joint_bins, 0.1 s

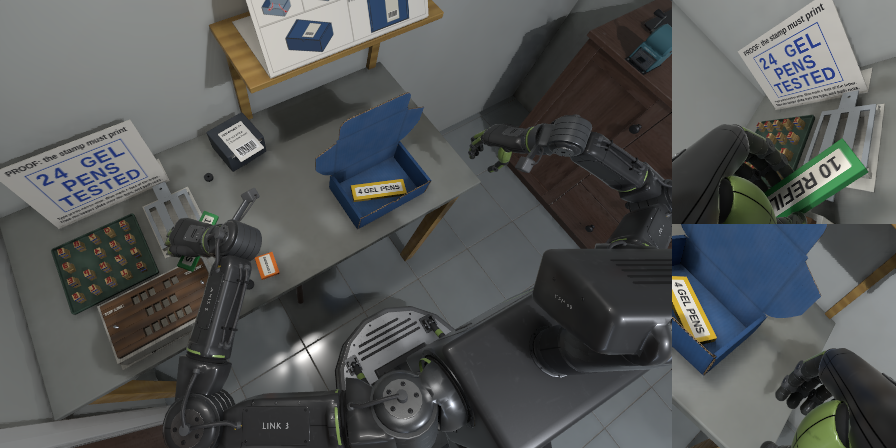R joints 36 72 -20 130 69 -81 31, 409 -292 898, 0 0 -100, 97 25 0, 40, tips 15 19 125, 21 74 126, 4 74 126, -12 75 122, -28 77 110. L joints 61 66 -56 109 33 -91 79, 523 423 877, 15 13 -98, -69 -69 -20, 31, tips 15 -24 124, 21 -70 125, 4 -70 125, -13 -70 122, -28 -67 110. Torso joints 300. Base. Camera 137 322 1668, 33 -23 -91, -46 -89 6

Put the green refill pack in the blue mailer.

129 128 128 128 128 127 128 106 128 128 128 128 128 128 128 128 128 128 128 128 128 128 128 128 128 128 128 128 128 128 42 128 128 128 128 128 128 128 128 128 128 128 128 128 128 128 128 125 112 132
